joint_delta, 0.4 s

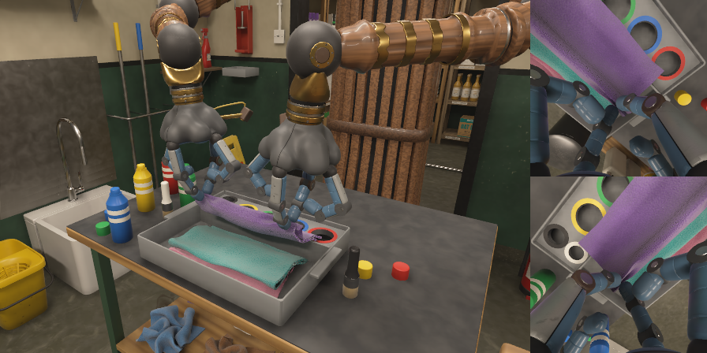R joints 33 64 -94 81 69 -77 50, 729 -97 123, 0 12 -99, 100 0 0, 2, tips 0 -8 178, 34 0 132, 0 14 180, -34 0 132. L joints 34 60 -89 81 64 -81 47, 731 113 122, 0 -12 -99, -100 1 0, 2, tips 0 9 178, 35 0 132, 1 -13 180, -34 0 132. Torso joints 504. Base. Camera 1231 398 428, -77 -52 -37, -56 83 0

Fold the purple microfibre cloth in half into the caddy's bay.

R472496509437504518466498t500503498i500500501m499492496r500500501 L471498512439502521469498t500497499i500500500m499507496r500500501 T499 B500500500
